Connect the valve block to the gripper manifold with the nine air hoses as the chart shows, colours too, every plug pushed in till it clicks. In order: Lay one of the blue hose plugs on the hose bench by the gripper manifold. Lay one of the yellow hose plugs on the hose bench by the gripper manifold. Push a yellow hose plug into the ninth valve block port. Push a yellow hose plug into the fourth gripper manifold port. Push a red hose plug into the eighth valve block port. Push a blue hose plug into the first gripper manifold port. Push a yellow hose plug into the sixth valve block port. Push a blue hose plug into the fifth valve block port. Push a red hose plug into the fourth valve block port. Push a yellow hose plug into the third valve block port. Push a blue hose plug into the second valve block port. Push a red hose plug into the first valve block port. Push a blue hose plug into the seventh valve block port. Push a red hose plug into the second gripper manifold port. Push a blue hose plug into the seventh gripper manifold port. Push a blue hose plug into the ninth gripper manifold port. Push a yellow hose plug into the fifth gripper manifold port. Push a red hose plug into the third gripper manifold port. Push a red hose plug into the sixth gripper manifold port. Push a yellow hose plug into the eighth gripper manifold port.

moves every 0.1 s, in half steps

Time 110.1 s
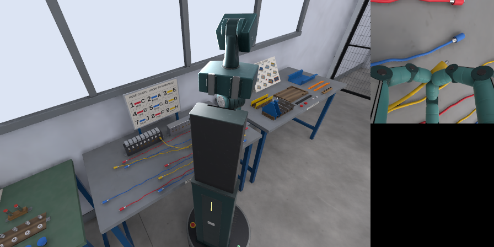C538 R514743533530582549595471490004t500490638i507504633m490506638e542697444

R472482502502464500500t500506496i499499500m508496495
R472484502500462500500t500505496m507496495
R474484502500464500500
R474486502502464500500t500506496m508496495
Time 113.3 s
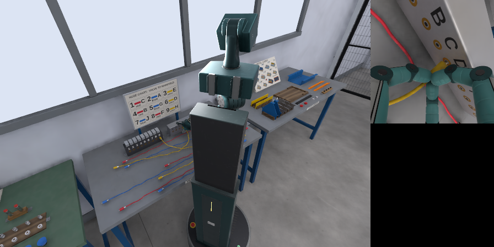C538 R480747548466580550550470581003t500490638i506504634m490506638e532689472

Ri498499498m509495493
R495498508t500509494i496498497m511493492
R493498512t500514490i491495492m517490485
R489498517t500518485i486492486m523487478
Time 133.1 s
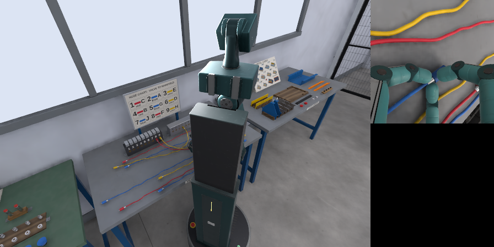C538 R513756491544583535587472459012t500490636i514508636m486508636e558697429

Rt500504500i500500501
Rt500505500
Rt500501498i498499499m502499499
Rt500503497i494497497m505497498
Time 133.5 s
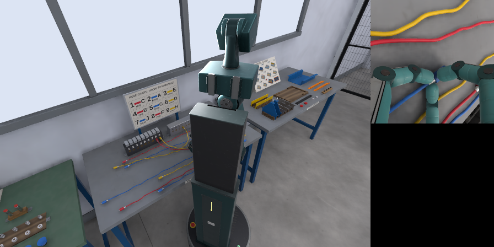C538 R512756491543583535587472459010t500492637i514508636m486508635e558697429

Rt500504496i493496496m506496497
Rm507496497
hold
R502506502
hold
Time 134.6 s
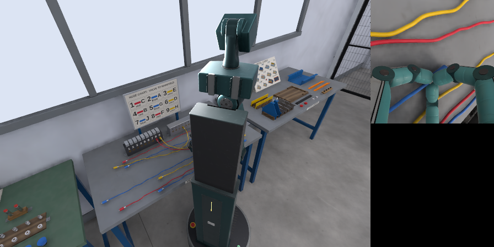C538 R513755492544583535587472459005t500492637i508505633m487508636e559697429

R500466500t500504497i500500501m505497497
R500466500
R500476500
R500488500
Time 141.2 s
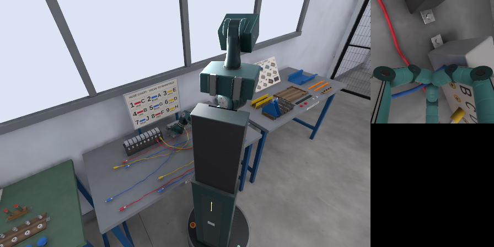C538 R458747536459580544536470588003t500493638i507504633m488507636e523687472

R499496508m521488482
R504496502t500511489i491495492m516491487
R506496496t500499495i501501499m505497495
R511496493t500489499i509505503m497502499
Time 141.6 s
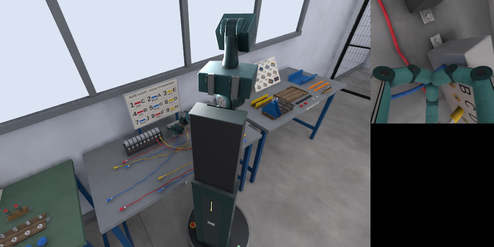C538 R458747536458579545536469588003t500492637i507504633m488507637e525688470

R513498487t500488500i510506503m495503500
R511494487t500489500m494504501
R511486491t500497500m497502501
R519464489500502500500
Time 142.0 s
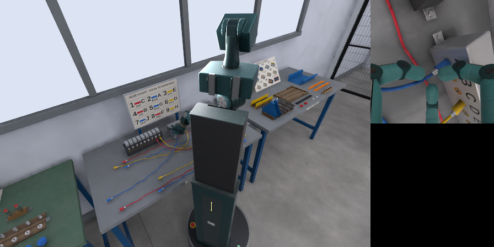C538 R461745534458579545536469588022t500479636i516509636m484509636e527690468

R531444490498506500500
R545436509496516498500t500501500
R560436532494524496500
R565440545492528495500
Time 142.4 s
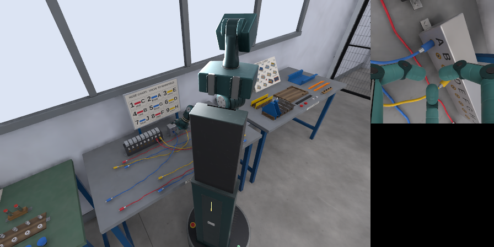C538 R471732536464580548545470584022t500481636i517510636m483510636e530691466

R563444547492530495500
R557450544494528496500
R551456538494524496500
R540466529496520498500
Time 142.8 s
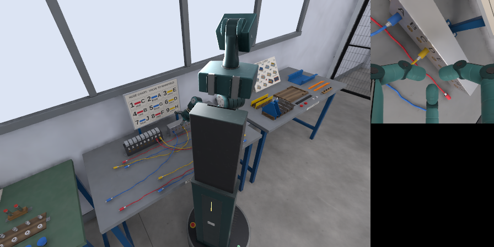C538 R483722544475583549559473576021t500481636i517510636m483510636e532689472

R529474522498514498500
R515486511498508498500
hold
hold
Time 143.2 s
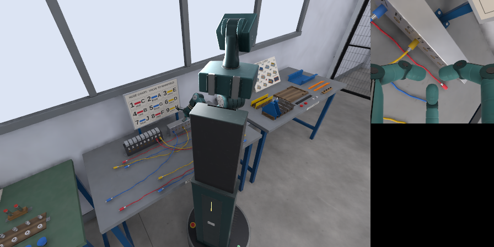C538 R488717548481585550565473571021t500481636i517510636m483510636e532688474

R500500500
B500500501
B500500509
B500500523
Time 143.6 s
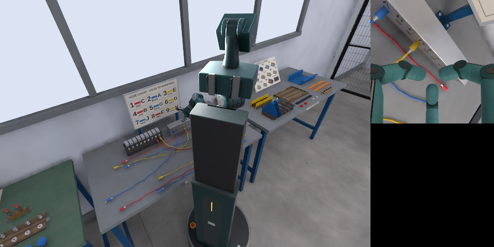C538 R486717547480585549564473572021t500481636i517510636m483510636e532688474

R498500500 B500500539
R496500500 B500500553
B500500563
R496500498500498500500 B500500568
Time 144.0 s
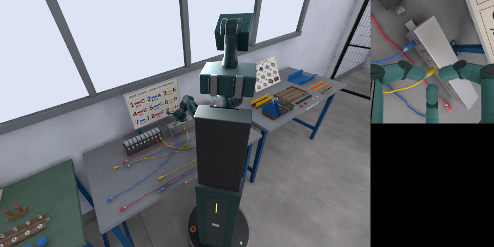C538 R468717539473585546553473580021t500481636i517510636m483510636e523688473

B500500569
B500500566
B500500559
B500500548
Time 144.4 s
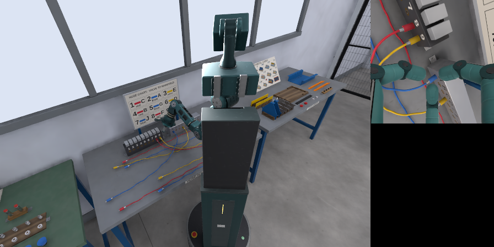C538 R446717522464585539536473590021t500481636i517510636m483510636e513688469

R502500502 B500500535
B500500519
B501500507
R504498502500502500500 B503500509
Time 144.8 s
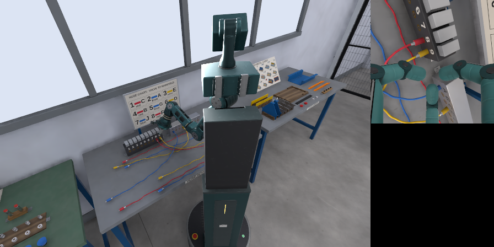C538 R438717516462585537529473592021t500481636i517510636m483510636e509688467

B507500519
R500502502500500500500 B511500531
B514501542
R498502500 B517501552
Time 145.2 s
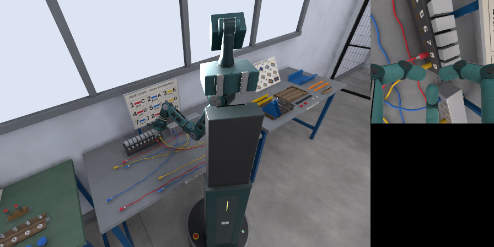C538 R429717510458585533520473594021t500481636i517510636m483510636e505688469

B520501559
R498500500 B522501565
R498500500 B524502571
B525502576
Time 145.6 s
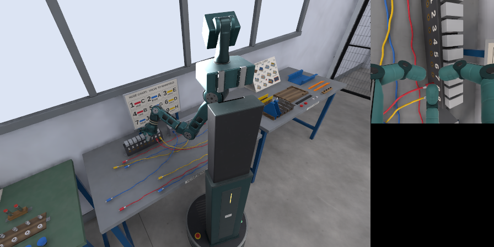C538 R411717495452585523500473596021t500481636i517510636m483510636e495688471

B526502577
B527502578
B527502578
B525502576
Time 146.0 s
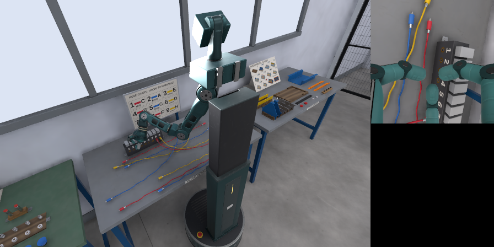C538 R396717475448585512477473594021t500481636i517510636m483510636e483688471

B524502572
B523502566
B521501560
B517501552
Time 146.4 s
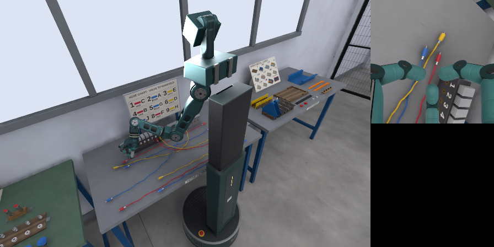C538 R386717456447585501459473587021t500481636i517510636m483510636e472688469

B515501545
R502498500 B512501535
B508501524
B504501513
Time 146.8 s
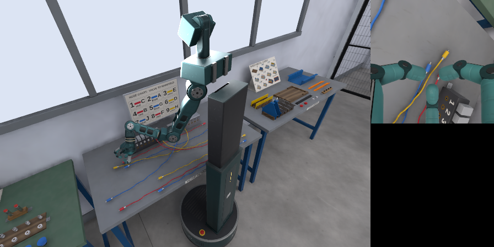C538 R383717446447585496451473583021t500481636i517510636m483510636e467688467

R502500502
hold
hold
hold
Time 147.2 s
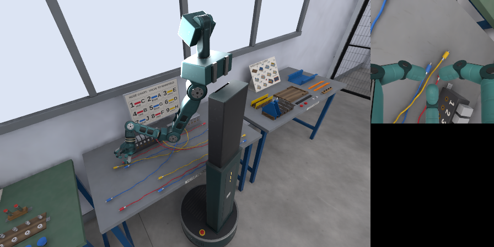C538 R384717446447585496451473583021t500481636i517510636m483510636e467688467

hold
B500500500
R500508500e500508500
R500522500e500522500
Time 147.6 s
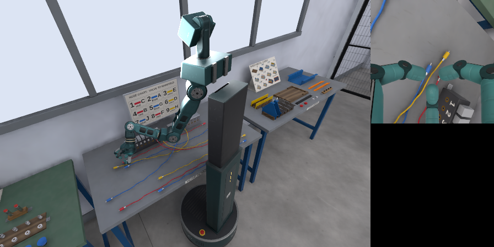C538 R383719446447585496451473583021t500481636i517510636m483510636e467689467

R500538500e502536500
R500550500e504542500
R500548500e502542500
R500542500e500542500
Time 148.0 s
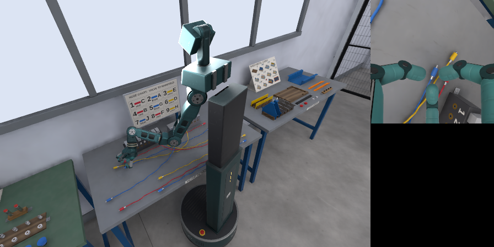C538 R383729446447585496451473583021t500481636i517510636m483510636e467697467

R500540500e500542500
R502540500e500542500
R502536500e500540500
R500526500e496536500
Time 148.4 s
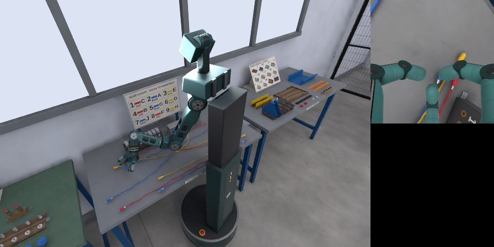C538 R384737446447585496451473583021t500481636i517510636m483510636e467706467

hold
hold
R500498500
hold
hold
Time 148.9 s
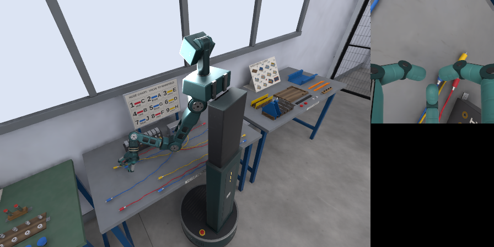C538 R384738446447585496451473583021t500481636i517510636m483510636e467708467

R489504515500496500500
R478508533500492502500
R467512548500488502500
R458516557500486502500
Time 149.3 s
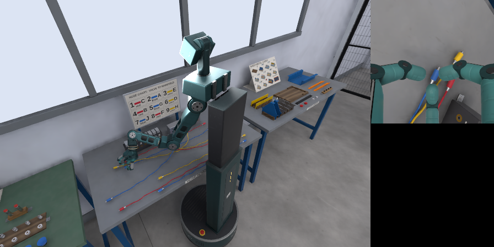C538 R379739452446584493447473580021t500481636i517510636m483510636e464707470

R449518565500484502500
R447522566500484504500
R457530547500488502500
R469538520500494502500
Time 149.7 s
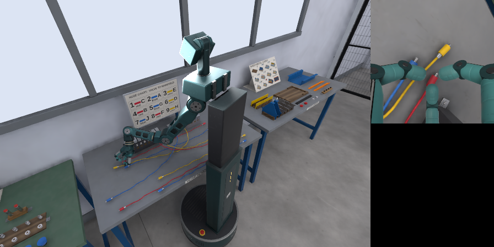C538 R369745465446583486439472574021t500481636i517510636m483510636e454700476

R478534504
R486524499
R494514498
hold
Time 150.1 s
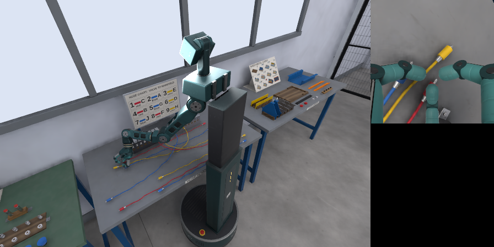C538 R365750465446583486438472573021t500481636i517510636m483510636e451697477

hold
hold
R492500497
R484502495500504500500
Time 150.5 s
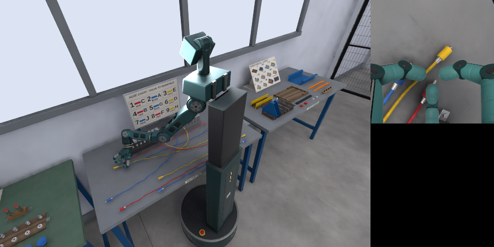C538 R365751465446583486438472573021t500481636i517510636m483510636e451697477

R478506494
R478508494500504498500
R478508494500506500500
R480510495500506500500
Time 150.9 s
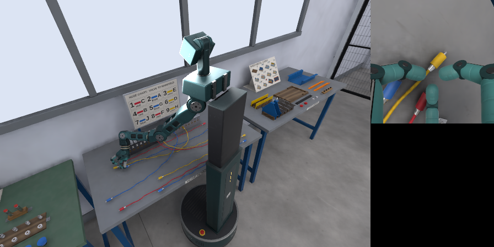C538 R359753463445583489442472576021t500481636i517510636m483510636e446693476

R482512495500504500500
R486512497
R490514497500502500500
R492514497
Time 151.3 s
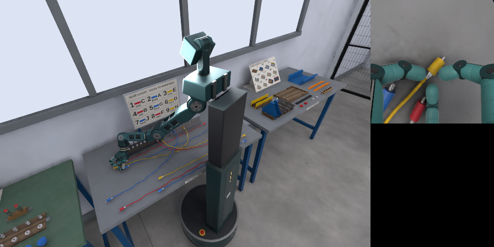C538 R356755463445583490443472577021t500481636i517510636m484509636e442689476

R494510500
R496506500
R498504500
R498504500
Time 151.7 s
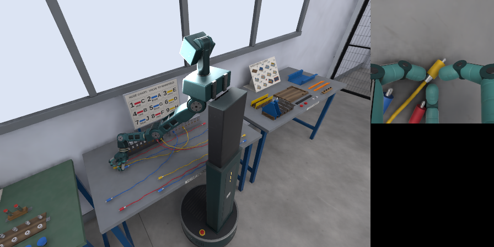C538 R356756463445583490443472577021t500481636i517510636m484509636e441687476

hold
hold
R500506500
Rt500505500i496498500m504498500
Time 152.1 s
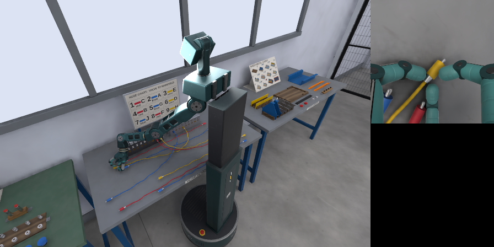C538 R355756463445583490443472577021t500481636i517510636m484509636e440686476

hold
Ri496498500
Rt500499500i500500501m504498500
Ri501500500m504498500
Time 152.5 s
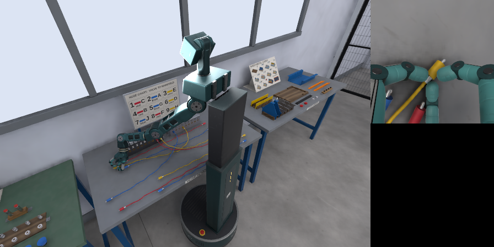C538 R355756462445583490443472577014t500485637i514508636m488507636e440686476

Rm504498500
Rm504498500
Rm504498500
Rt500502499i498499499m501499498
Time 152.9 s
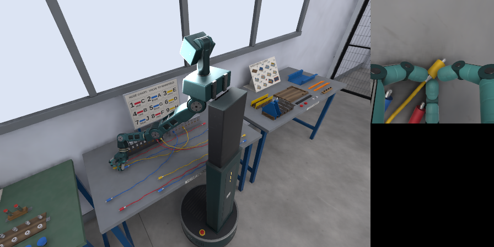C538 R355756463445583489443472577012t500484636i515509636m492505637e440686476

Rt500503498i495497497m503498497
hold
Ri497498498
R502506502i499499500m503498497
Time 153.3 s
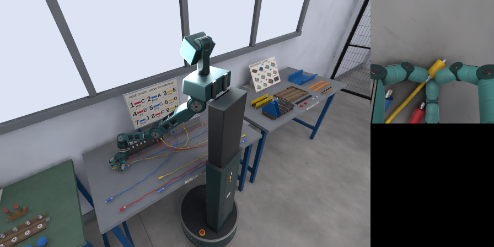C538 R355757462445583489443472577009t500485636i512507634m492505636e440686476

Rt500503499
hold
Rm504497496
R500502500t500504498i499499501m505497496
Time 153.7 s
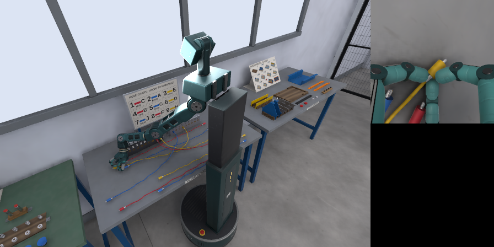C538 R355757462445583489443472577009t500485636i512507634m492505636e440686476

R500496500
R500484502
R502474502t500502498i500500501m503497496
R502468500t500503499i497499499m504498497
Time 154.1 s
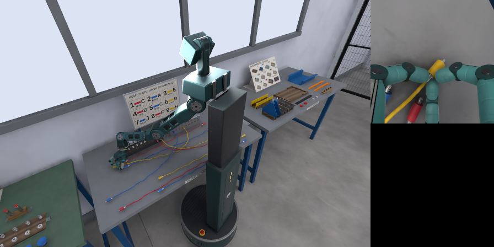C538 R356753463445583490443472577009t500486635i512507635m491505636e442688476

R500466500
R500474500
R500488500
hold
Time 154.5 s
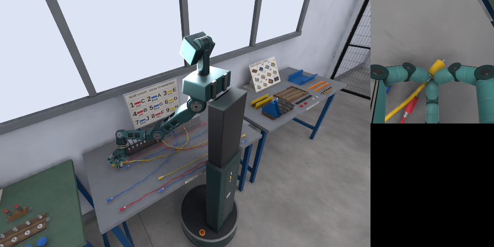C538 R356748463445583490443472577007t500486636i510506634m491505636e443689476

hold
hold
R506498502500504500500
R514494507500510500500
R525492512500514502500
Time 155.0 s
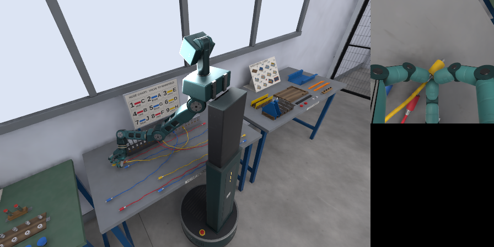C538 R357748463445583492446472579007t500486636i510506634m491505636e445691476

R535488515500518502500
R547484519500524504500t500503498i498499499m505497496
R556482524500530504500t500504498m506497496
R564482529500534504500i497498499m507496496
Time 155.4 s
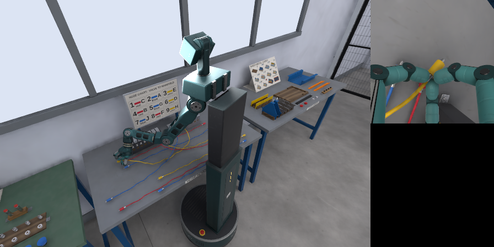C538 R366744468442582501461471587007t500487636i510506634m491505637e458703475

R566480529500536504500m507496495
R568480529500538504500t500505498i497498499
R566482529502538504500t500505497m507496495
R566486531502536504500t500505497
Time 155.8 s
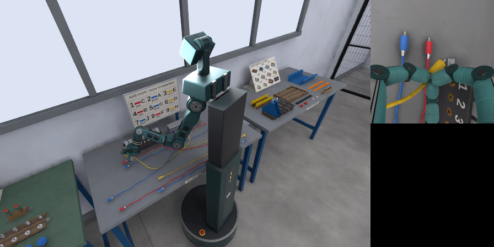C538 R381740475442580518488470595004t500487636i507504633m491505637e474712473

R566488531502536504500
R566490531504538504500
R564494529504538504500t500505497m508495494
R564496529504536504500
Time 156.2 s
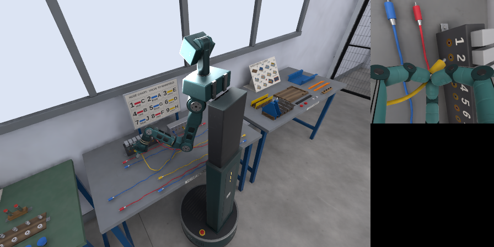C538 R396738482447578535516469594004t500487636i507504633m492505637e488716471

R566498529504536502500t500504498i501500501m506496496
R566502529504538502500
R564506533504538504500
R557512538504536504500
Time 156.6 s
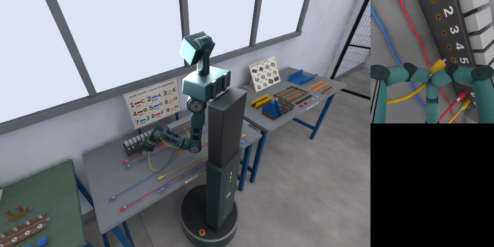C538 R411738489457575550542468585004t500487637i507504633m492505638e502718470

R547520545504534502500
R524530552504524500500
R504534552502516500500
R493528540
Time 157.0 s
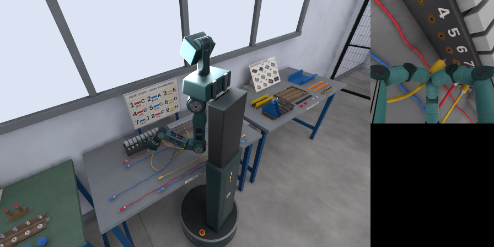C538 R417744500467574559558467575004t500487637i507504633m492505638e507718469

R490520525t500505497i499499500m507496495
R493510512
R498502504i500500501
hold
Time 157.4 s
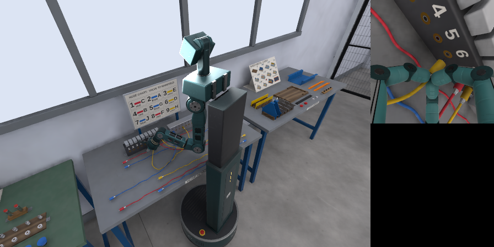C538 R416746503467574559558467574004t500487637i507504634m492505638e506718469

hold
R498500502
R494500506498498498500
R491500509496498498500
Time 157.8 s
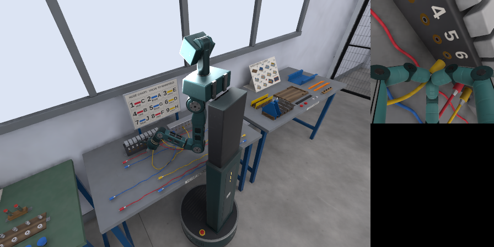C538 R415746504467574558558467575004t500487637i507504634m492505638e505718469

R493500514
R493500514
R493500512
R493498508500500500500
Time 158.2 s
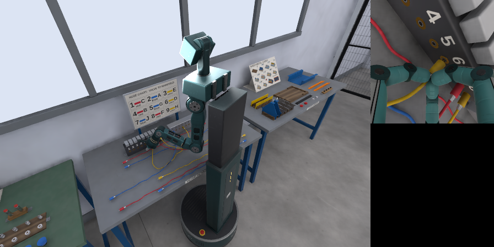C538 R414747506468575557557467575004t500487637i507504634m491505638e503718470

Ri499499499m508495494
Rt500506497
R496500506500500500500i498499499m509495494
hold
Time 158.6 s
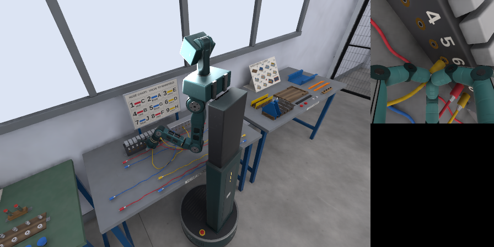C538 R414747506468576557557467576003t500488637i507504633m491505638e503718470

R495498508t500507495i497498498m511494492
R493498512t500512491i491495492m517490485
R489498517t500517487i486492486m522487478
R486498521i486492487
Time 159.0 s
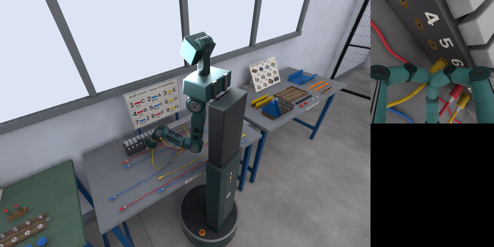C538 R413746507468576556556468576002t500488636i505503632m491505638e502718471

R484498523m523487478
R482498527
R482500531
R484498527
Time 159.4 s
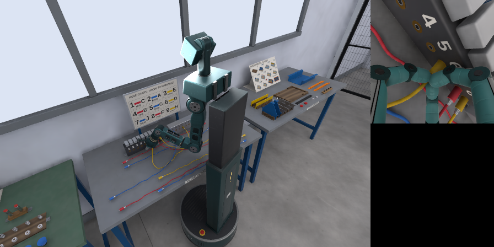C538 R413747508468576556556468576001t500488636i504502632m491505638e500718471

Ri488493489
hold
hold
R489498515
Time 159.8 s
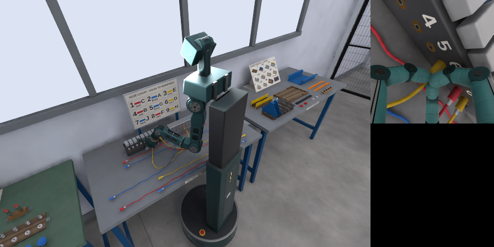C538 R413747508468576556556467576001t500488636i504502632m491505638e500718471

R496498506m523487479
R498498500t500511491i493496493m517490484
R502498494t500501497i503502501m504498494
R505498490t500494500i511506504m494503498
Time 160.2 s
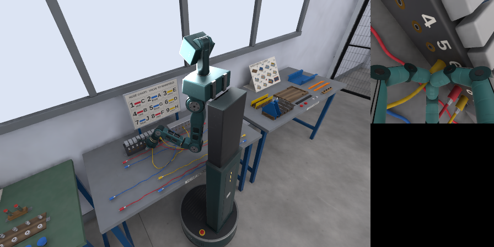C538 R413747507468575557557467575003t500488636i506503633m491505637e502718471

R507496484t500492500i511507504m492505499
R512486477m491505500
R514476475500498500500t500497500m496502501
R504462472498488500500
